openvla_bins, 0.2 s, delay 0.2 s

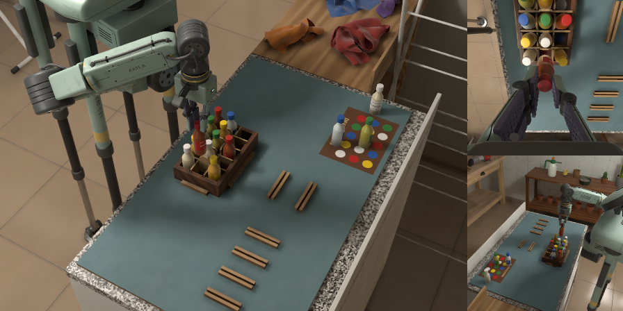R -85 -80 1480, 0 67 74, 87 36 -33, 18. Base. Camera 1273, 0 -67 -74

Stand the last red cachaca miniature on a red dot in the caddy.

128 142 143 128 128 128 0 128 128 128
